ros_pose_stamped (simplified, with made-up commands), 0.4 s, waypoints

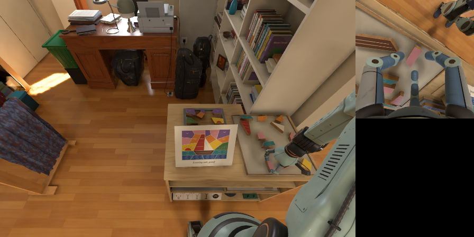R 309 -271 59, 0 1 -100, 0 100 1, 51, tips 0 -34 147, 29 16 147, -29 17 147. Base. Camera 43 209 798, 60 -1 -80, -1 -100 0
pose: {position: {x: 0.3092, y: -0.2706, z: 0.0591}, orientation: {x: 0.000, y: -1.000, z: -0.005, w: 0.002}}
gripper: {position: 0.0512}
thumb: {thumb_x: 0.0000, thumb_y: -0.0338, thumb_z: 0.1465}
index: {index_x: 0.0294, index_y: 0.0163, index_z: 0.1467}
middle: {middle_x: -0.0290, middle_y: 0.0166, middle_z: 0.1465}
base: {forward: 0.0000, left: 0.0000, turn_left: 0.000}

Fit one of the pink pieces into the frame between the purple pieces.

pose: {position: {x: 0.3113, y: -0.2686, z: 0.0471}, orientation: {x: 0.000, y: -1.000, z: -0.005, w: 0.002}}
gripper: {position: 0.0407}
thumb: {thumb_x: 0.0000, thumb_y: -0.0268, thumb_z: 0.1460}
index: {index_x: 0.0229, index_y: 0.0129, index_z: 0.1457}
middle: {middle_x: -0.0233, middle_y: 0.0132, middle_z: 0.1455}
base: {forward: 0.0000, left: 0.0001, turn_left: 0.000}
